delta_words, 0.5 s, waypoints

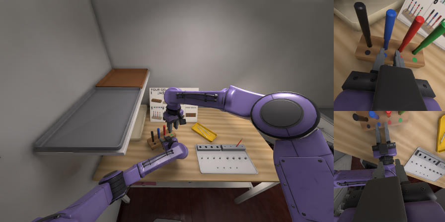R 33 478 410, 0 100 0, 82 0 57, 31. L -26 660 465, -47 50 73, 84 0 54, 26. Base. Camera 1492, 0 65 76, 100 0 0

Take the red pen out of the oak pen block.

R right 0 L right 35 up 11 away 12 tipaway 0 B500500500
